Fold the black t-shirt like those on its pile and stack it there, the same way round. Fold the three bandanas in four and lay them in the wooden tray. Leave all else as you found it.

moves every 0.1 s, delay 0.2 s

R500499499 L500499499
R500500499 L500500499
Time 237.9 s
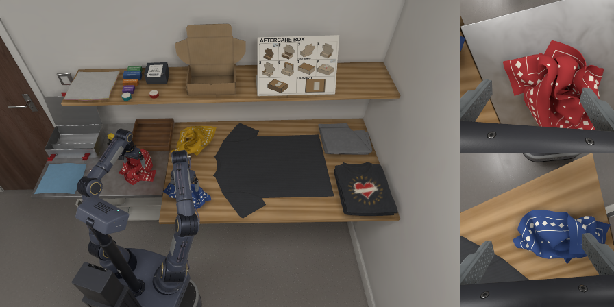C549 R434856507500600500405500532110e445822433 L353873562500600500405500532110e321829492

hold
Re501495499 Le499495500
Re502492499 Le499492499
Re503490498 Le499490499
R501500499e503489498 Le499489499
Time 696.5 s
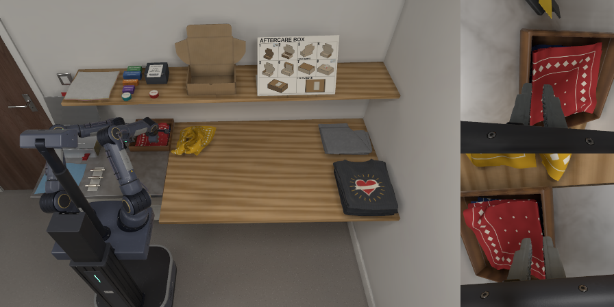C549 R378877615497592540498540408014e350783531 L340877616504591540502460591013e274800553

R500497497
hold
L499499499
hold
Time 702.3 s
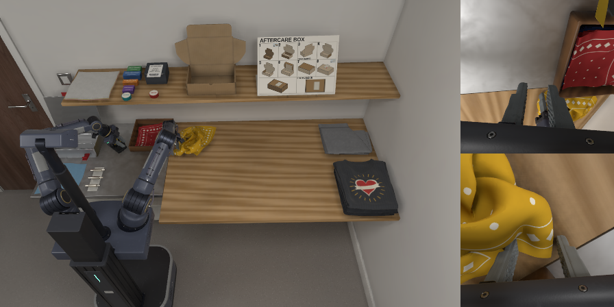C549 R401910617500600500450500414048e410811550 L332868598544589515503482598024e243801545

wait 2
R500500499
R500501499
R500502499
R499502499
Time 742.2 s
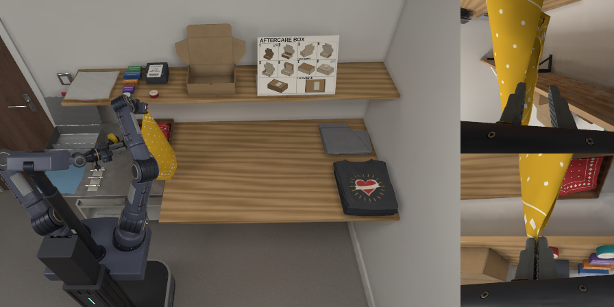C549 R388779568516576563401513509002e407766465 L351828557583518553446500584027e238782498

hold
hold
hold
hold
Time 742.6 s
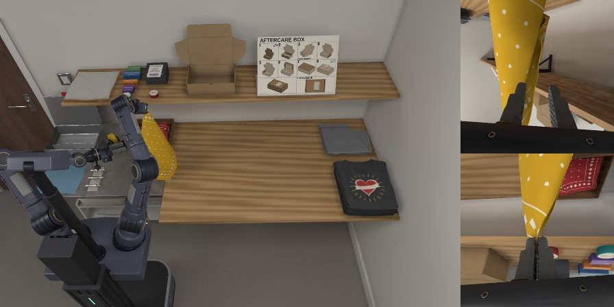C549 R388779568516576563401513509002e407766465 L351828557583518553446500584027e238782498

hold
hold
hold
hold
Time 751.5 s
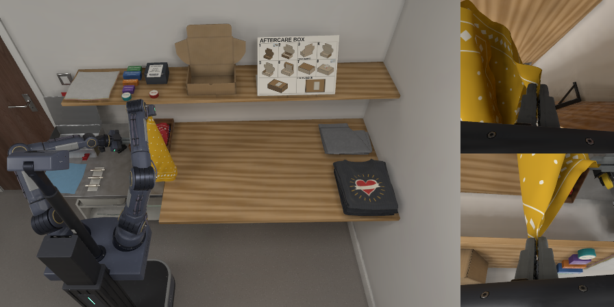C549 R392780563494576565401505485002e406765453 L358836574580546538476466591002e246790513

R502502493501491503500 L485480498509505512500
R501503493501491503500 L486480497509505511500
R500504493501491502500 L486479496509506510500
R500505493502490502500 L485478497509506509500
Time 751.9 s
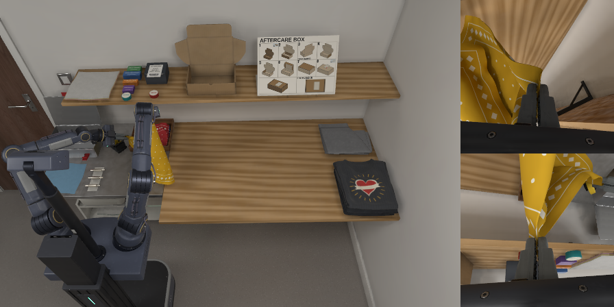C549 R394781561482574564404501471002e405764449 L352828574574555538490452587002e244786507

R500505493503490502500 L485477497509506508500
R500506492503491501500 L485475497510506508500
R499508492502491501500 L486474496510506509500
R499509492502490502500 L486473496510506509500
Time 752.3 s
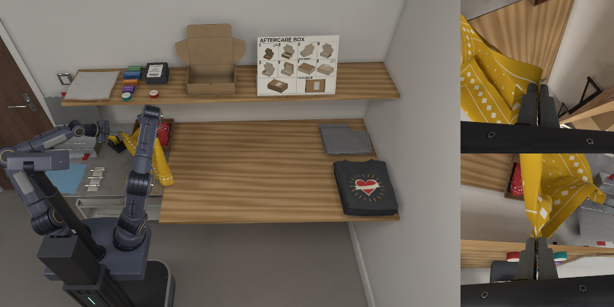C549 R394783558470572563409500458002e404764447 L346819573570559540505440580002e242784503

R500509492503491502500 L487474496509506508500e497498493
R499510492503491502500 L487475496509506508500
R498510492502490501500 L488476496509506508500
R498511492502490501500 L490476497509506509500
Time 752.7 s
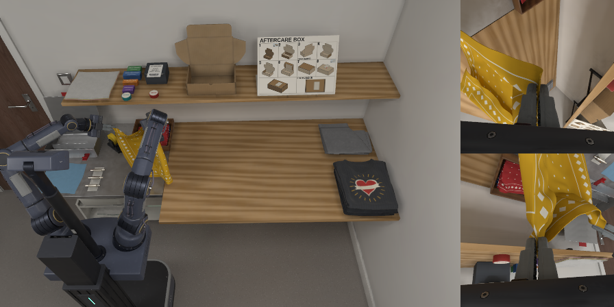C549 R394787555461569561416499446002e402764444 L340808572566561543520431570002e240782498

R499511492503491502500 L491477497509506509500
R498511492503491502500 L493479497510506508500
R497511492502490502500 L494481497511506507500
R495512492502490503500 L494481497511507506500
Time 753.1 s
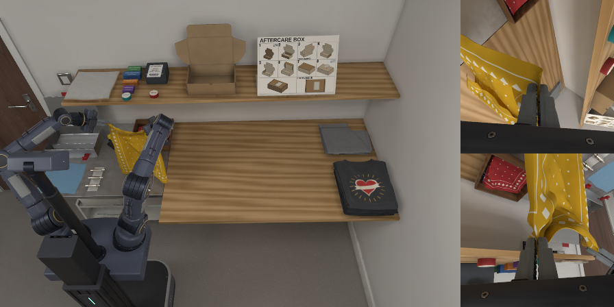C549 R393792553451565558424500435002e402764444 L335798571562564545534426558002e240780495

R494513492502491503500 L494482497511508505500
R492514491502491503500 L495482498512509505500
R491514491502491503500 L496483498512509505500
R490515492502491504500 L496484497512509505500
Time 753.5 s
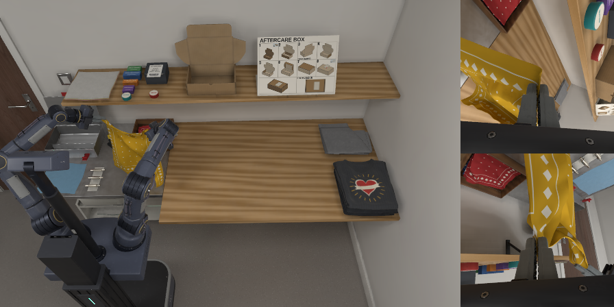C549 R391798550441561552434500425002e402764444 L333790570562562549546421541002e240779493

R488516493502490504500 L496485497512508505500
R488516493503490503500 L496485498512508505500
R487516494503490503500 L497486498512509505500
R487515495502491503500 L497488498512509505500
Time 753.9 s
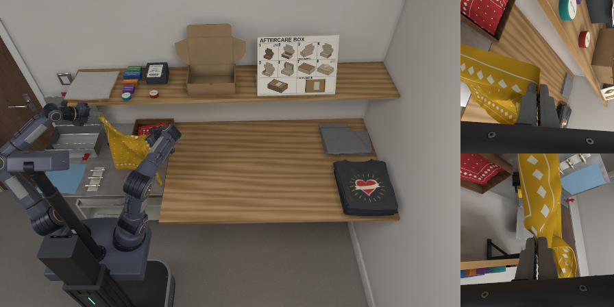C549 R387804547431556545444499417002e403764446 L331784569564558551556420520002e238779492

R488514496502491503500 L498489498512509505500
R489514497502491503500 L498490498512508505500
R489514498501492504500 L498491499512508505500e496506505
R488512498501493503500 L499492498512508506500e496507506
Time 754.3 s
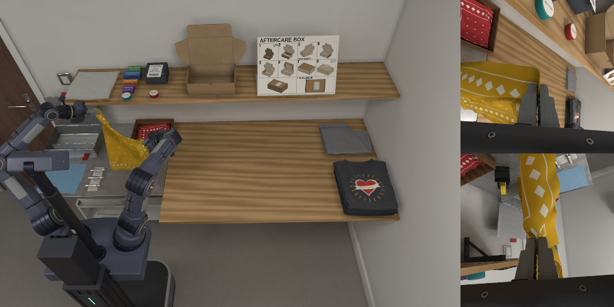C549 R382811545423552537457500410002e405765450 L330779569566553553563423498002e237780493

R488512499501493503500 L499493499511508506500e497505505
R487512499501492503500 L499493498512508506500e497504504
R487512500501493503500 L499493499512508506500
R486512500501493503500 L499494499512508506500
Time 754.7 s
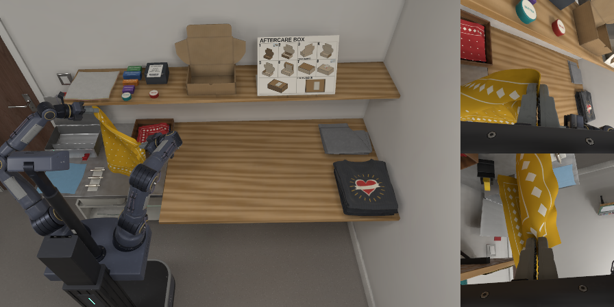C549 R377817545417547529467500406002e407766456 L330776569569550553568430477002e235782494

R486512501501493504500 L499494499512508506500
R485511501501493504500 L499495499512507506500
R485511502501493503500 L499495498511507506500
R486510502501494502500 L499497498510507505500
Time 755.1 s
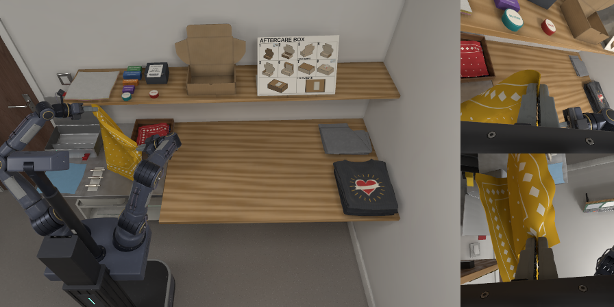C549 R371822546412542521477500403002e410767462 L329773569571546554570442458002e234784496

R489508502501495502500 L499498499509506504500
R492505501500496502500 L500499499507504503500
R494503500500497501500 L500498498505503502500
L500499498502502501500
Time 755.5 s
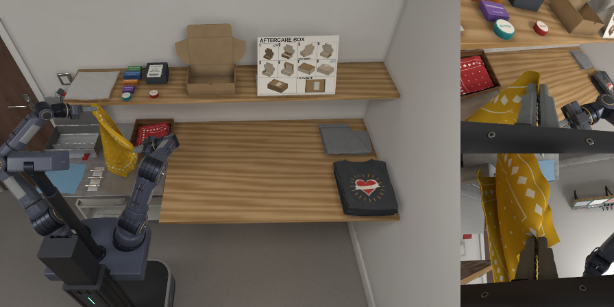C549 R366827547409539513486500401002e412769469 L329772569573543554569454444002e232786498

R499500499
hold
hold
hold
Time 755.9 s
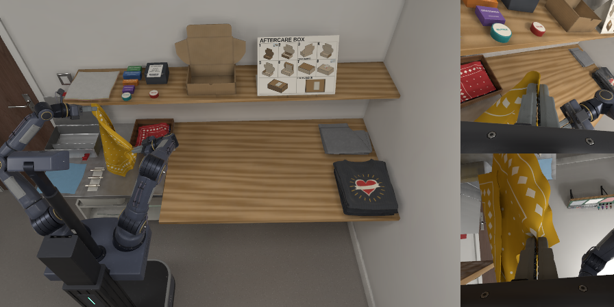C549 R364828548408538511489500401002e413770471 L329772569573542553568458440002e232787498

hold
hold
R501499499
hold
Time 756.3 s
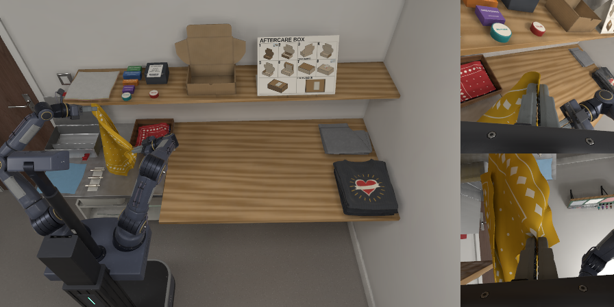C549 R364828548408538511488500401002e413770471 L329772569573542553568458440002e232787498

R500500499
hold
hold
hold
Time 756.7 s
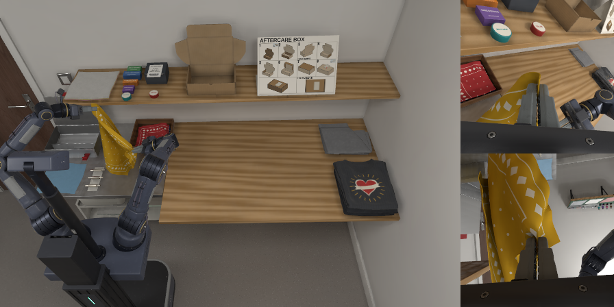C549 R365828548408538511488500401002e413770472 L329772569573542553568458440002e232787498

R500499499
hold
hold
hold
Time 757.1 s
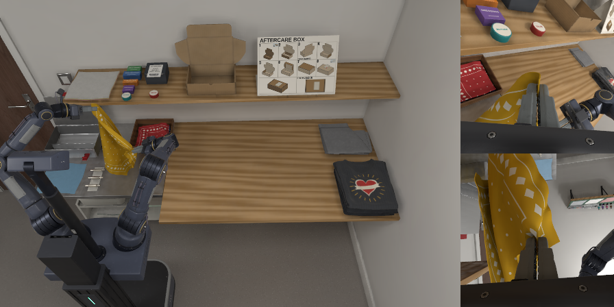C549 R364828548408538511488500401002e413770472 L329772569573542553568458440002e232787498

hold
hold
hold
hold
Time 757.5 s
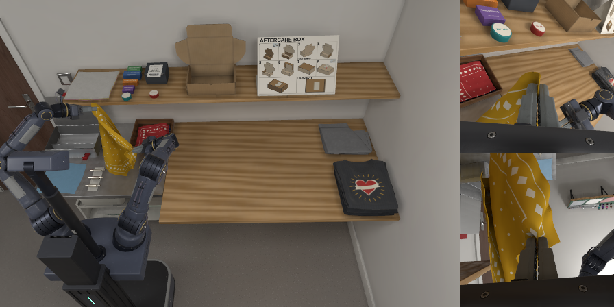C549 R364828548408538511488500401002e413770472 L329772569573542553568458440002e232787498

hold
hold
hold
hold
